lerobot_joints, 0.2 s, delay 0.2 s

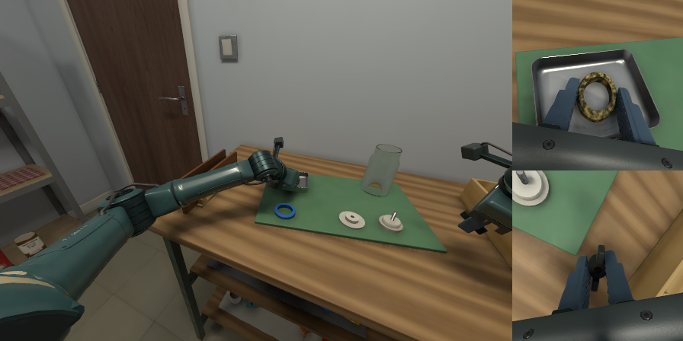R joints 93 55 -78 103 -105 88 -5, 535 -271 913, 42 -3 -91, 72 -60 35, 17. L joints 68 33 -66 90 -143 59 44, 664 121 853, 78 -21 -59, -25 -97 0, 41. Torso joints 243. Base. Camera 114 32 1197, 81 31 -50, 36 -93 0
{"right_j1.pos": 92.6, "right_j2.pos": 55.0, "right_j3.pos": -78.0, "right_j4.pos": 103.5, "right_j5.pos": -104.8, "right_j6.pos": 88.4, "right_j7.pos": -5.4, "right_grip.pos": 16, "left_j1.pos": 67.8, "left_j2.pos": 33.1, "left_j3.pos": -65.9, "left_j4.pos": 90.3, "left_j5.pos": -143.3, "left_j6.pos": 58.5, "left_j7.pos": 43.5, "left_grip.pos": 37, "t1.pos": 243.2, "forward.pos": 0.0, "left.pos": 0.0, "turn_left.pos": 0.0}

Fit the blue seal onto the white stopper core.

{"right_j1.pos": 92.6, "right_j2.pos": 55.0, "right_j3.pos": -78.0, "right_j4.pos": 103.5, "right_j5.pos": -104.8, "right_j6.pos": 88.4, "right_j7.pos": -5.4, "right_grip.pos": 8, "left_j1.pos": 68.5, "left_j2.pos": 33.1, "left_j3.pos": -65.6, "left_j4.pos": 90.7, "left_j5.pos": -142.6, "left_j6.pos": 59.4, "left_j7.pos": 43.3, "left_grip.pos": 57, "t1.pos": 243.2, "forward.pos": 0.0, "left.pos": 0.0, "turn_left.pos": 0.0}
